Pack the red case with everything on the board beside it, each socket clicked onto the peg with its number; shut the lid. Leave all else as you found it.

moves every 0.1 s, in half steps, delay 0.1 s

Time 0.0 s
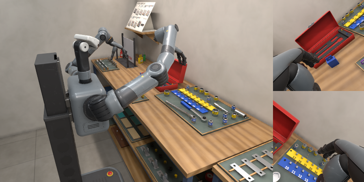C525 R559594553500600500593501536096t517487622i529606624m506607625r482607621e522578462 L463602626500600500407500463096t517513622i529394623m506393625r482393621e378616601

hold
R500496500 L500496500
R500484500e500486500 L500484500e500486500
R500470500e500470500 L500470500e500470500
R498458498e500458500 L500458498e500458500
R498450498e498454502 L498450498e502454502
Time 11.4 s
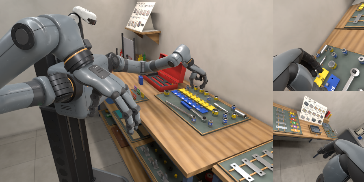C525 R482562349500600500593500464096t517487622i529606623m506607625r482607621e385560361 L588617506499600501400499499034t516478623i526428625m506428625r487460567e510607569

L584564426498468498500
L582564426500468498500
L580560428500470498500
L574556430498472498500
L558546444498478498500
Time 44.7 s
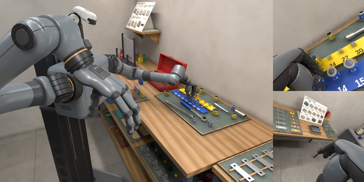C525 R482563349499600500593500464096t517487622i529606623m506607625r482607621e385560361 L588650546503600498416502446014t516469623i525440625m506437624r486457557e488619580

Lt500501499i500499499m500498499
Lt500501500i500498500m500498500
Lt500505500i501493500m500495500r500501501
Lt501508501i501490500m500492501r500501505
Lt501506501i501492500m500494501
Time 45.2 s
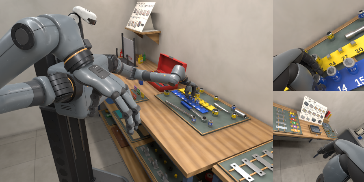C525 R482562349500600500593500464096t517487622i529606623m506607625r482607621e385560361 L588651546503600498416501446023t516473623i525435625m506432624r486457557e488619580

Lt501502501i500497500m500499501r500501505
Lm500502500r500501505
Lt500499500i500501500r500501504
L500496500r500501503
L500478500
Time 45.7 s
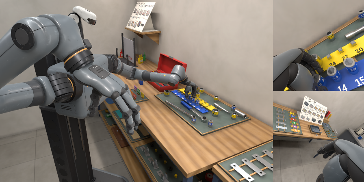C525 R482562349500600500593500464096t517487622i529606623m506607625r482607621e385560361 L588651546503600498416501446031t517477624i526430625m506430625r487459565e488619580

L502458494t500502500i500498500m500498500
L506442470500504500500
L508440442500510502500
L512462414502514502500
L516490394502516502500
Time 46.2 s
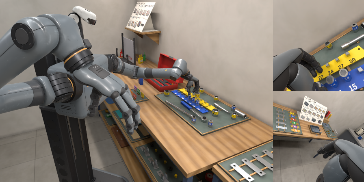C525 R482562349500600500593500464096t517487622i529606623m506607625r482607621e385560361 L589638537502600498414501450034t517478624i526428625m506428625r487460566e494617578

L518504386500518502500
L518506384498520502500e554504442
L518506384500518502500e552502438
L518506384500518502500e550502432
L516506384498518502500e544502430
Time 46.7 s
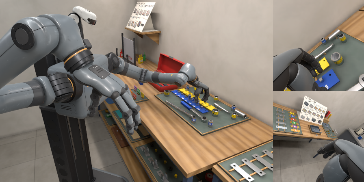C525 R482562349500600500593500464096t517487622i529606623m506607625r482607621e385560361 L594639503500600500406500467034t517479624i526428625m506428625r487460566e511618559

L516506386498518502500
L516504390500518502500
L516504398500518502500
L512504420498514500500
L508502444498508500500
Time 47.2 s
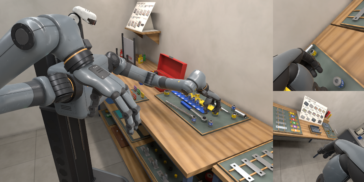C525 R482563349500600500593500464096t517487622i529606623m506607625r482607621e385560361 L598640477497600500402497481034t517479624i526428625m506428625r487460566e520617543

L504502474500504500500
L500500492
hold
hold
hold
hold
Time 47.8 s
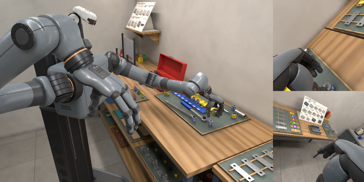C525 R482563349500600500593500464096t517487622i529606623m506607625r482607621e385560361 L599640471498600500401498484034t517479624i526428625m506428625r487460566e521616537

L492522504498500498500
L486546504498500494500t500496500i500503500m500503500
L488558502500498496500t500494500i499506500m500505500
L496554500t500494500m500505500
L500536500t500495500i499506500m500505500e494506504
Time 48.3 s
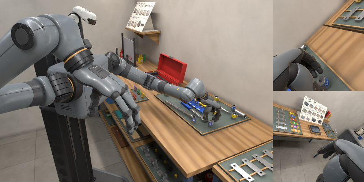C525 R482562349500600500593500464096t517487622i529606623m506607625r482607621e385560361 L597650472500600499401500483026t517474624i525432625m506431625r487460566e518620540

Lt500496500i499506500m500505500
Lt500495500i499506500m500505500
Lt500495500i500502500m500505500
Lt500498499i500503499m500501499
Lt502479493i499512496m500509496r500500499
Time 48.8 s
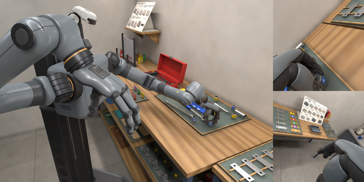C525 R482563349500600500593500464096t517487622i529606623m506607625r482607621e385560361 L597653472500600499401500483017t517470624i525437625m506437625r487460566e518621540

Lt505461481i498521491m500518490r500500497
L500496500t507455475i498525489m500522488
L500474500t507457476r500500497
L498450504500502500500m500522488r500500497
L490428522500504500500
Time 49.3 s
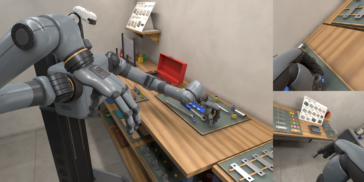C525 R482563349500600500593500464096t517487622i529606623m506607625r482607621e385560361 L597649472500600499401500483012t516467623i525439625m506438624r487460563e518620540

L478422548500506500500t506462481i498522491m500520490r500500497
L464446580500510498500t507458477i498525489m500523488
L452480604500514498500t509454472i498527487m500525486r500499497e450498610
L448498616500516498500t509452470i498529486m500526485
L450502618500516500500r500499498
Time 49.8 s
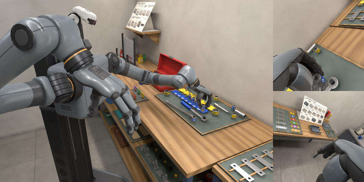C525 R482563349500600500593500464096t517487622i529606623m506607625r482607621e385560361 L589637491501600499400501492012t516467623i525439625m506437624r487459558e513618556

L456504618500516500500t509453470r500499499
L462504620502516500500r500499499
L468502622502514500500
L474502624500514500500
L480504626500516498500
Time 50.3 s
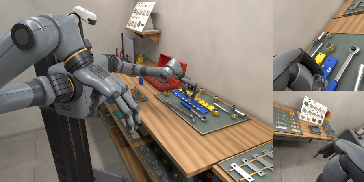C525 R482563349500600500593500464096t517487622i529606623m506607625r482607621e385560361 L578638524502600499400502506012t516467623i525439625m506437624r486458557e489614583

L486502626500518498500
L490502626500518498500
L492502624500518498500
L494502622502516498500
L498502614502514500500
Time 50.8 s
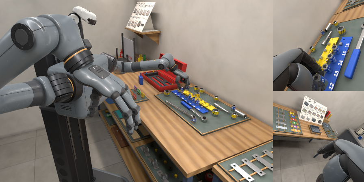C525 R482563349500600500593500464096t517487622i529606623m506607625r482607621e385560361 L575639558504600497403504523012t516467623i525439625m506437624r486458557e467612592

L498500592500512500500
L500500564500508500500
L500500532502504500500
hold
hold
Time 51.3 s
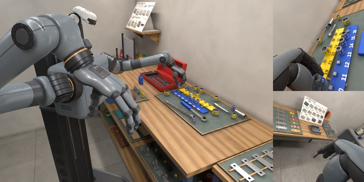C525 R482562349500600500593500464096t517487622i529606623m506607625r482607621e385560361 L574639576504600497405505530012t516467623i525439625m506437624r486458557e463611593

hold
L500502500
L500516500498496502500
L500530500498492504500t511453470r500499500
L500536498500492502500
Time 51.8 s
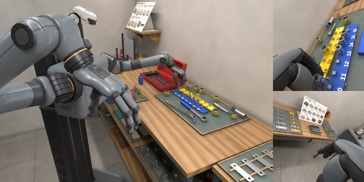C525 R482563349500600500593500464096t517487622i529606623m506607625r482607621e385560361 L574642576503600497404504528012t516467623i525439625m506437624r486458557e463612592

L502536498500494502500
L500534500
L500530500
L498528500
L498530500
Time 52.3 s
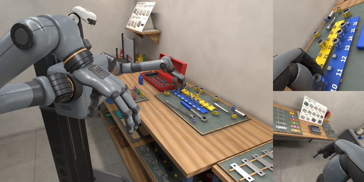C525 R482562349500600500593500464096t517487622i529606623m506607625r482607621e385560361 L574650575502600497403503525012t517467623i525439625m506438624r486457557e462614591

L500536500
L500538502t508453469i498528486m500525486
L498536502
L500538502
L500538502498500504500
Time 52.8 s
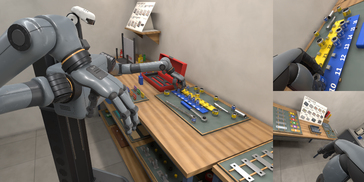C525 R481563349500600500593500465096t517487622i529606623m506607625r482607621e385560361 L574651575504600497403504525012t516467623i525439625m506438624r486457557e462615591

hold
hold
hold
L500520502
L500506502t506462481i498521491m500519491
L500502502t502486496i499508498m500507498
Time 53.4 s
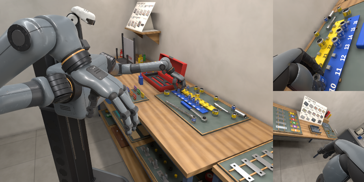C525 R481563349500600500593500464096t517487622i529606623m506607625r482607621e385560361 L574651575503600497403504525012t516467622i525439625m506438624r486457557e462616591

Lt500501500i500499500m500500499
Lm500499500
Lt500501499i500499499m500498499
Lt500501500i500498500m500498500
Lt500506500i500495500m500495500r500501501
